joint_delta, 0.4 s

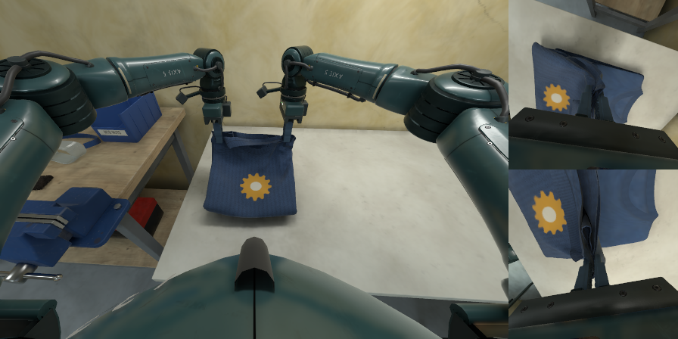R joints 97 15 -96 58 -78 94 -48, 568 -103 989, -9 1 -100, 100 1 -9, 7. L joints 101 16 -104 58 -72 90 132, 569 113 985, -10 0 -100, 100 2 -10, 8. Torso joints 380. Base. Head 0 46. Camera 110 0 1309, 70 0 -72, 0 -100 0

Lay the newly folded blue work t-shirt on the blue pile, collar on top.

R491485497466495495479498 L490487498471495495484496 B500500500 E500500
